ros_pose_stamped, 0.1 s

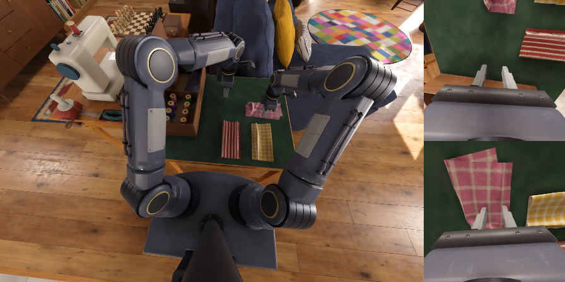R 551 -234 13, 0 0 -100, -100 -1 0, 34. L 552 -9 143, 10 0 -99, -99 -2 -10, 34. Base. Head 6 64. Camera 34 6 655, 43 4 -90, 10 -99 0
right_pose: {position: {x: 0.5513, y: -0.2336, z: 0.0135}, orientation: {x: -0.710, y: 0.704, z: -0.001, w: 0.000}}
right_gripper: {position: 0.0337}
left_pose: {position: {x: 0.5523, y: -0.0088, z: 0.1427}, orientation: {x: -0.712, y: 0.701, z: -0.037, w: 0.038}}
left_gripper: {position: 0.0342}
base: {forward: 0.0000, left: 0.0000, turn_left: 0.000}
head: {pan: 0.101, tilt: 1.122}

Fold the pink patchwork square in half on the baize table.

right_pose: {position: {x: 0.5510, y: -0.2332, z: 0.0106}, orientation: {x: -0.710, y: 0.704, z: -0.001, w: 0.000}}
right_gripper: {position: 0.0267}
left_pose: {position: {x: 0.5524, y: -0.0090, z: 0.1427}, orientation: {x: -0.712, y: 0.701, z: -0.037, w: 0.038}}
base: {forward: 0.0001, left: 0.0000, turn_left: 0.000}
